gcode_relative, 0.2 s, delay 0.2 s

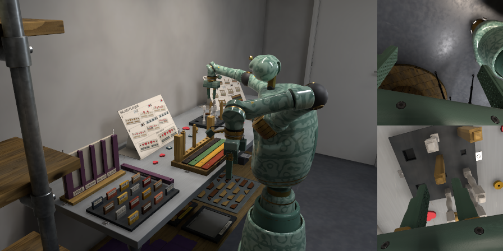R 527 -609 198, 0 -1 -100, -97 25 0, 32. L 175 564 275, 0 1 -100, 0 -100 -1, 110. Base. Camera 13 1641 839, 27 -90 -35, -96 -29 0

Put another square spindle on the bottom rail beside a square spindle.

T1 G91 G1 X-0.1 Y0.7 Z-6.6
